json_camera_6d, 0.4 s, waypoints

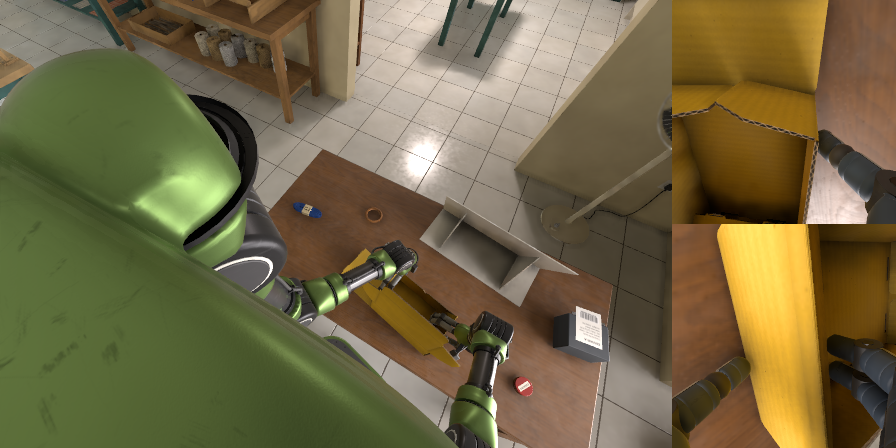R 345 354 945, -46 9 88, -56 -81 -20, 58, tips 0 -34 142, 12 40 145, -12 41 146. L 224 194 1000, 0 62 78, 73 -54 42, 107, tips 0 31 146, 12 -94 133, -12 -93 134. Base. Camera 1810, 0 -48 -88
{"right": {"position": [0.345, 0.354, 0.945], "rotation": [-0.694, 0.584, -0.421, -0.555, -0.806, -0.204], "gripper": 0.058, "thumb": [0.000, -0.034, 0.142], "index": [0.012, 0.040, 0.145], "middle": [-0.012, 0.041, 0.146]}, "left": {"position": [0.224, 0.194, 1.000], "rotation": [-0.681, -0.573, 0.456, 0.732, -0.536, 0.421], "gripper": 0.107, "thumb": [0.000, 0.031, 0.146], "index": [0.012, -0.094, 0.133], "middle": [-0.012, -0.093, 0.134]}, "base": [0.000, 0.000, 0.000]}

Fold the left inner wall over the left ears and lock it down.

{"right": {"position": [0.345, 0.355, 0.947], "rotation": [-0.693, 0.586, -0.421, -0.559, -0.805, -0.200], "gripper": 0.050, "thumb": [0.000, -0.032, 0.141], "index": [0.012, 0.033, 0.143], "middle": [-0.012, 0.034, 0.144]}, "left": {"position": [0.223, 0.200, 1.006], "rotation": [-0.676, -0.574, 0.462, 0.735, -0.563, 0.377], "gripper": 0.093, "thumb": [0.000, 0.025, 0.145], "index": [0.012, -0.084, 0.138], "middle": [-0.012, -0.093, 0.134]}, "base": [0.000, 0.000, 0.001]}
